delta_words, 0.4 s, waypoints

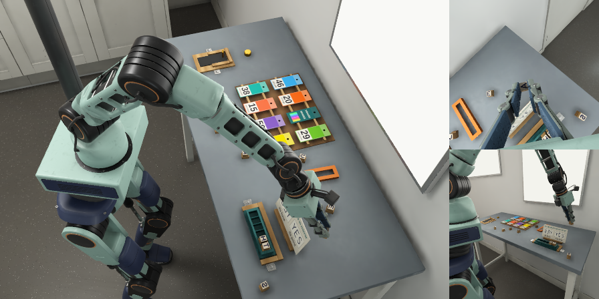R 245 1037 494, 45 88 -13, -27 0 -96, 17. Base. Camera 1199, 0 82 58, 100 0 0

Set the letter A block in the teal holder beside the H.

R left 68 down 1 away 24 cw 24 tipleft 1 close 6 B500500500
